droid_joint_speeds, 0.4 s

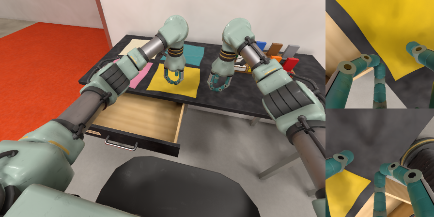R joints 80 5 -56 48 110 -135 -94, 647 -93 869, 0 0 -100, -100 1 0, 30, tips 0 -52 147, 8 4 147, -8 4 147. L joints 77 11 -55 63 108 -135 -91, 642 101 875, 10 -1 -99, 99 -4 10, 30, tips 0 52 147, 7 -4 147, -8 -4 147. Torso joints 266. Base. Head 14 49. Camera 104 19 1298, 64 16 -75, 25 -97 0

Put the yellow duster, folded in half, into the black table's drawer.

[0.02, -0.05, 0.02, -0.11, -0.07, 0.05, -0.09, 0.79, 0.000, 0.000, 0.000, 0.000, 0.000, 0.000, 0.000, 0.000, 0.000, 0.08, -0.16, 0.04, -0.42, -0.02, 0.00, -0.15, 0.80, 0.000, 0.000, 0.000, 0.000, 0.000, 0.000, 0.000, 0.000, 0.000, 0.000, 0.000, 0.000, 0.000, 0.00, 0.00]
